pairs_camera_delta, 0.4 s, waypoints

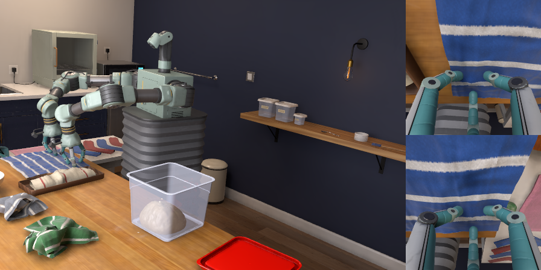R -735 80 2055, 4 93 37, -27 -35 90, 45, tips 0 -30 146, 26 15 146, -26 15 147. L -602 127 1923, 4 93 37, -97 -6 25, 44, tips 0 30 147, 26 -15 147, -26 -15 147. Base. Camera 1579, 9 -96 -25

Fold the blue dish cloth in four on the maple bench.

R: position x=+9 y=-2 z=+18 rotation rx=+0.4 ry=+0.1 rz=-0.1 grip=+1 thumb thumb_x=+0 thumb_y=-1 thumb_z=+0 index index_x=+0 index_y=+1 index_z=+1 middle middle_x=+0 middle_y=+0 middle_z=+0 | L: position x=+8 y=-3 z=+18 rotation rx=+0.3 ry=+0.0 rz=-0.1 grip=+2 thumb thumb_x=+0 thumb_y=+0 thumb_z=+0 index index_x=+2 index_y=-1 index_z=+0 middle middle_x=+0 middle_y=+0 middle_z=+0 | base forward=+0 left=+0 turn_left=+0.0
